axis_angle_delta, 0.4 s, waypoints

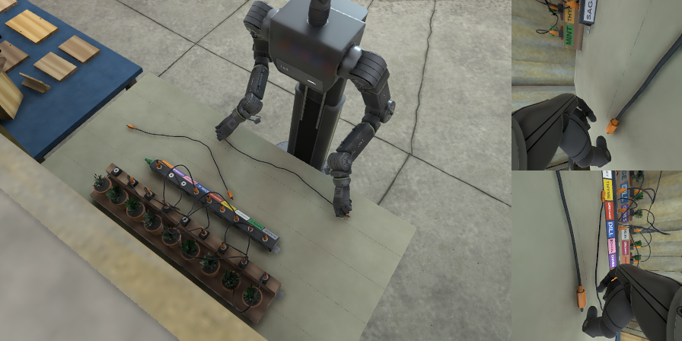R 317 -237 30, 11 -63 -77, 99 17 0, 15, tips 14 20 91, 14 59 91, 5 36 63, -8 34 56, -18 33 50. L 318 381 29, -6 64 -77, -100 -10 0, 15, tips 14 -20 91, 14 -59 92, 6 -37 62, -9 -34 55, -18 -33 50. Base. Camera 977 430 1314, -40 -29 -87, -59 81 0

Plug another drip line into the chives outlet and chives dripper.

right position: 0.1 -0.3 -3.0; rotation: -0.01 0.01 1.00 1.0; gripper: 1.5; thumb: 0.0 0.0 0.1; index: -0.1 0.0 0.0; middle: 0.0 0.0 0.0; ring: 0.0 0.0 0.0; little: 0.0 0.0 0.0
left position: -0.1 0.1 -3.0; rotation: 0.12 0.11 -0.99 1.9; gripper: 1.6; thumb: 0.0 0.1 0.0; index: 0.0 0.0 0.0; middle: 0.0 0.0 0.0; ring: 0.0 0.0 0.0; little: 0.0 0.0 0.0
base: 0.0 0.0 0.0
